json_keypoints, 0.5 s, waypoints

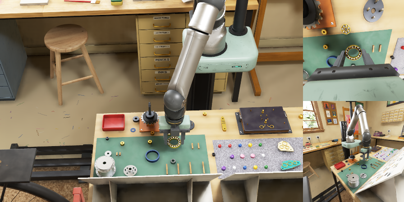R 538 -185 36, 0 0 -100, 0 100 0, 51. Base. Camera 1534 -255 1266, -70 -1 -71, 2 100 -3
{"arm": {"points": [537.4, -185.5, 156.4, 537.6, -220.9, 36.4, 537.7, -149.9, 36.5]}, "base": [0.0, 0.0, 0.000]}

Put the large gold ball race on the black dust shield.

{"arm": {"points": [444.6, -256.4, 278.2, 444.7, -288.8, 158.2, 444.8, -223.7, 158.3]}}
